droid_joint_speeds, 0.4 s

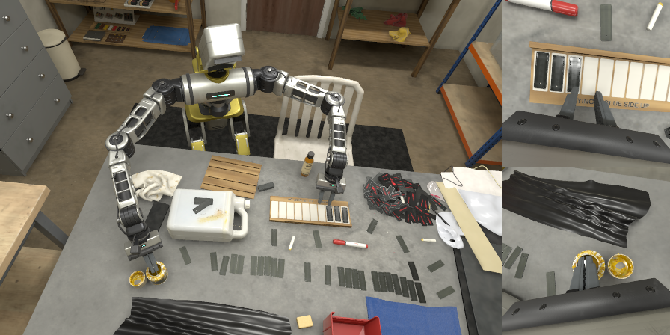R joints 83 42 -85 51 89 -50 -5, 692 -352 785, 58 13 -80, 23 -97 0, 1. L joints 81 57 -86 78 -93 68 -3, 560 345 748, 28 -13 -95, -42 -91 0, 30. Torso joints 242. Base. Camera 1090 -158 1848, -56 18 -81, 25 97 4

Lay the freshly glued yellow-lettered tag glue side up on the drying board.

[0.00, 0.00, 0.00, 0.00, 0.00, 0.00, 0.00, 1.00, -0.05, 0.15, 0.03, 0.78, 0.16, 0.03, -0.59, 0.73, 0.002, 0.000, 0.000, 0.000]
